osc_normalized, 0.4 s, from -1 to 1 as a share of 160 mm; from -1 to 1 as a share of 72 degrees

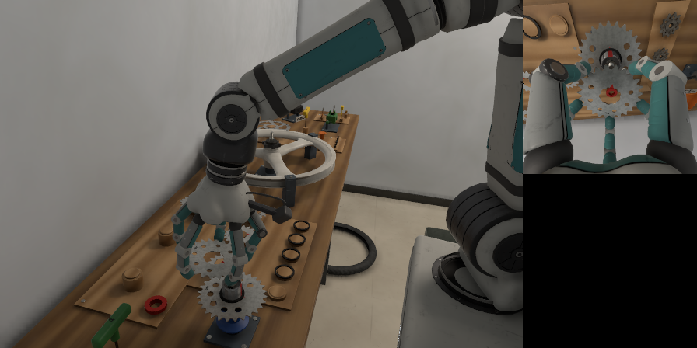R 472 162 151, 14 6 -99, 76 63 14, 96, tips 0 -56 146, 54 -17 147, 33 45 147, -33 46 147, -54 -18 147. Camera 200 604 553, 35 -83 -44, -91 -40 2

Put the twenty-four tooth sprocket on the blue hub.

[-0.177, 0.005, -0.141, -0.046, 0.082, 0.154, -0.03, 0.000, 0.000, 0.000, 0.000, 0.000, 0.000, 0.000, 0.000, 0.000, 0.000, 0.000, 0.000, 0.000, 0.000, 0.000]
